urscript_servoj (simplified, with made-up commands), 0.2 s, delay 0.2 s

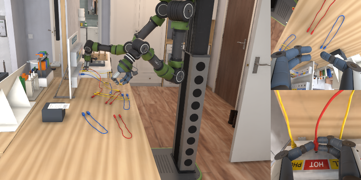R joints 16 33 61 -36 -74 -104, 679 -454 903, 14 1 -99, -7 100 -1, 5, tips 0 -11 128, 12 11 130, -12 11 131. L joints 34 -6 136 11 -87 -163, 424 367 1033, 22 -26 -94, 76 64 0, 20, tips 0 19 130, 12 -18 131, -12 -18 130. Torso joints 687. Base. Camera 488 1662 1429, -11 -94 -31, -99 10 5
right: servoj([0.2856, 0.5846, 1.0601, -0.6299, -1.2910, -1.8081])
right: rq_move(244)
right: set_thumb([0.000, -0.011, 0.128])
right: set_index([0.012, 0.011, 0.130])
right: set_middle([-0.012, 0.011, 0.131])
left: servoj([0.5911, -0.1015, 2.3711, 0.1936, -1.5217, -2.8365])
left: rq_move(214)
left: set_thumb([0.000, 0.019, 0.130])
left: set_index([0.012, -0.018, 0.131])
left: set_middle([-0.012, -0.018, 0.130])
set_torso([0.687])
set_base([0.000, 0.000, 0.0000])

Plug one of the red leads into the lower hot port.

right: servoj([0.2825, 0.6057, 1.0270, -0.6326, -1.2825, -1.7981])
right: rq_move(255)
right: set_thumb([0.000, -0.003, 0.122])
right: set_index([0.012, 0.002, 0.125])
right: set_middle([-0.012, 0.003, 0.127])
left: servoj([0.5901, -0.1006, 2.3698, 0.1927, -1.5216, -2.8359])
left: rq_move(212)
left: set_thumb([0.000, 0.020, 0.130])
left: set_index([0.012, -0.018, 0.130])
